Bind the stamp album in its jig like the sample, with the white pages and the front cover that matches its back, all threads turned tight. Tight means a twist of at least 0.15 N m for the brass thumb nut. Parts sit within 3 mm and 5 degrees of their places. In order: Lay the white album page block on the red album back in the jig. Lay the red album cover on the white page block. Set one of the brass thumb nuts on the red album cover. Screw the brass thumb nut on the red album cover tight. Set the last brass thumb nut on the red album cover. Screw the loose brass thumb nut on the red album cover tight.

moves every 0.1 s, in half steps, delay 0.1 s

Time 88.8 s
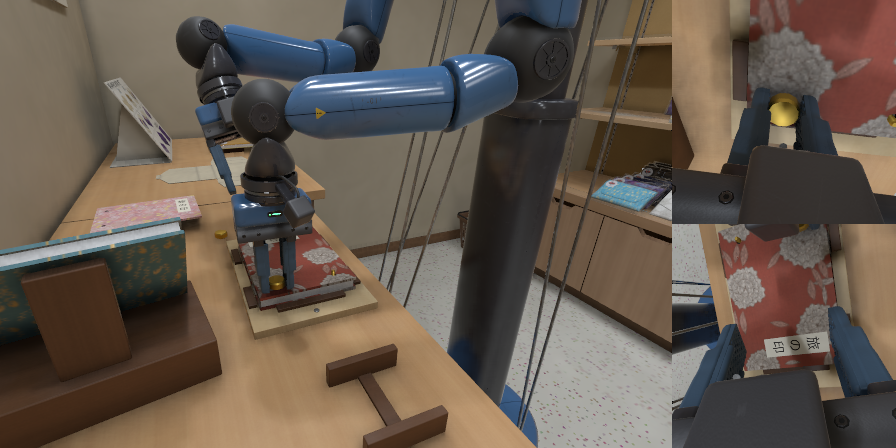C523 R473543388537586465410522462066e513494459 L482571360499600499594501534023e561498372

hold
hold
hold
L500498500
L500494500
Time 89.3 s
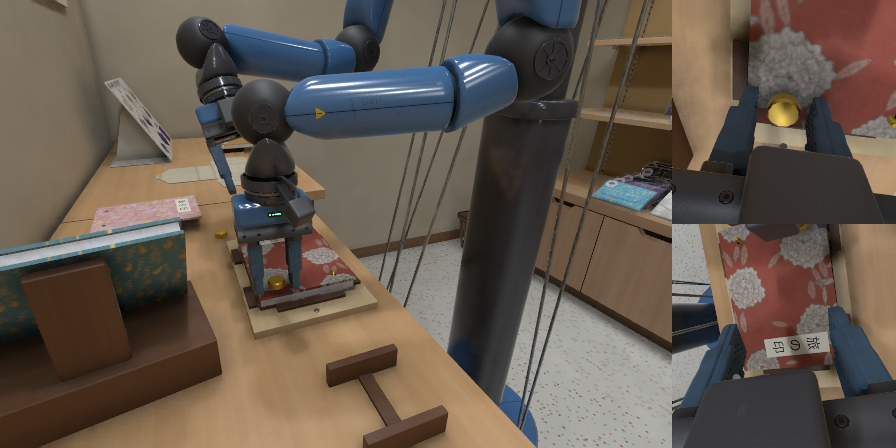C523 R473543388537586465410522462066e513494459 L482571360499600499594501535039e561498372

L500488500
L500478500
L500468500
L500466500
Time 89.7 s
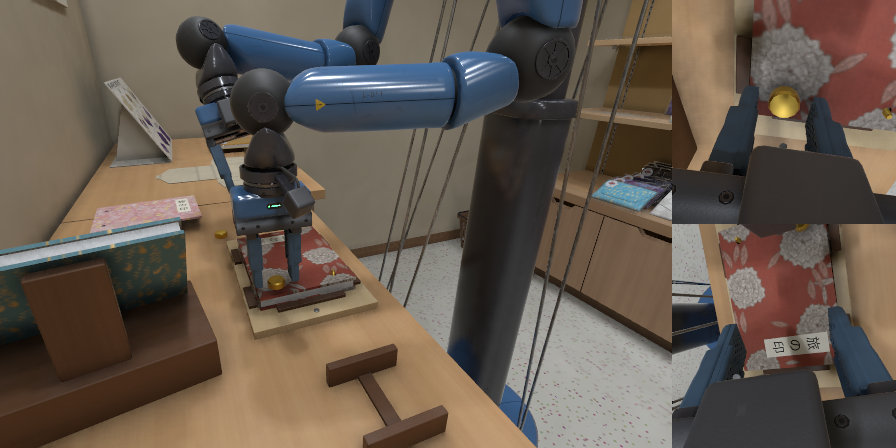C523 R473543388537586465410522462066e513494459 L482567360499600499594501535039e561498372

L500472500
L500484500
hold
hold
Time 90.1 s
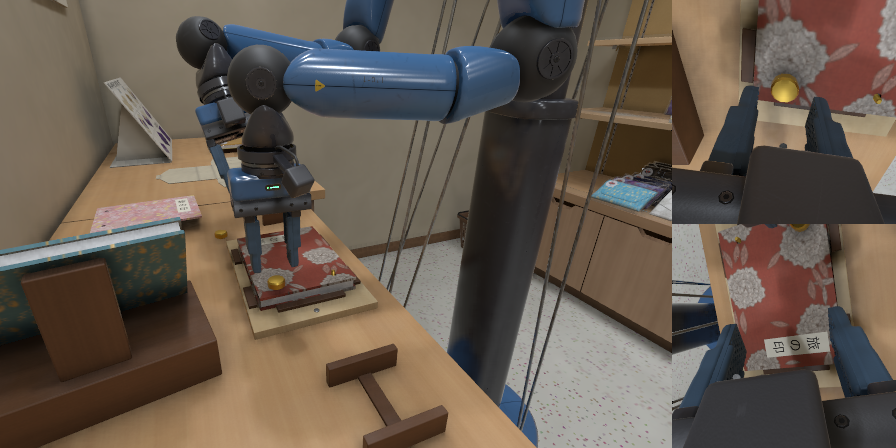C523 R473543388537586465410522462066e513494459 L482562360499600499594501535039e562498372

R500500502500502500500 L500500502500498500500
R492498517506508501500 L491500514500486500500
R483494535511518504500 L481500531500468500500
R472492556515530507500 L470502549500448500500
R463492572519538508500 L458502565500432500500
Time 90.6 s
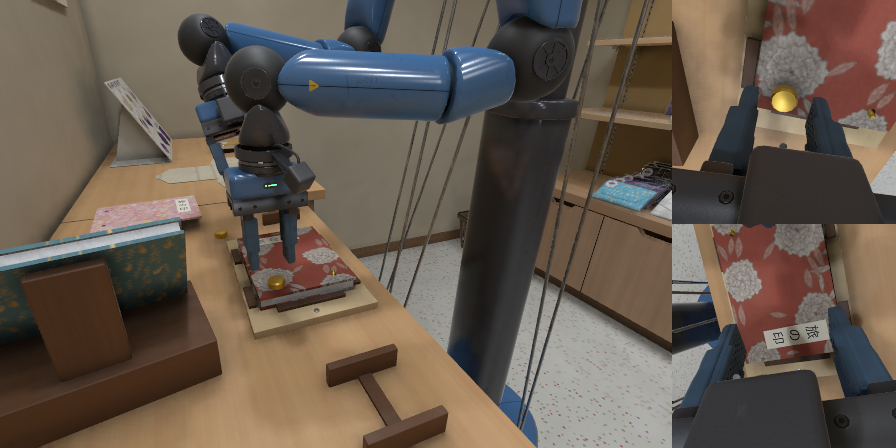C523 R471542392533588466408522469066e514494461 L480563363500600499589501546039e560498371

R456490585521546508500 L452502576502420500500
R455488591522550511500 L449504579502414500500
R454488593520552514500 L447504581502412500500
R452486592516554513500 L446502583502412500500
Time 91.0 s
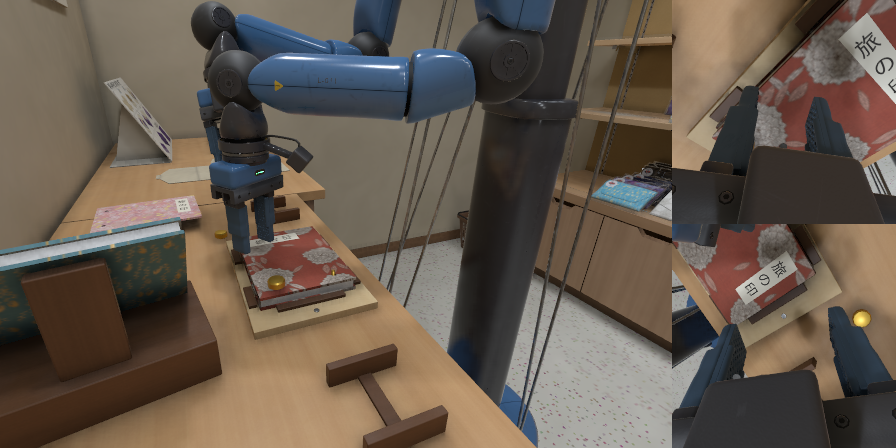C523 R462540410516595472402518505066e520496468 L470563379500600499549501587039e550498371

R452486592513554515500 L448502583500412500500
R452486592511554517500 L449502581500410500500
R452486594509554518500 L449502581502410500500
R452486592507554518500 L449502581502412500500
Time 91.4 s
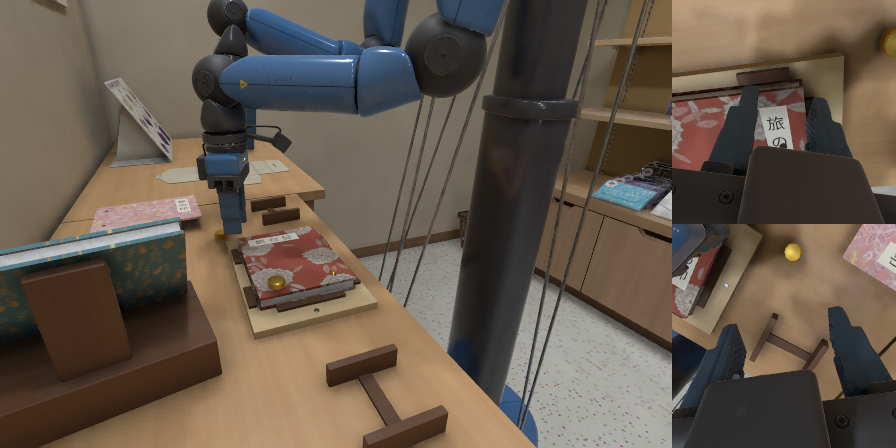C523 R451537430494598479411505546066e526498473 L458564397500600499484501599039e535496376

R456486583503548517500 L452502574502420500500
R463488572501542516500 L458502563502432500500
R473492552501530513500 L470500545500450500500
R483494533500520508500 L482500529500468500500
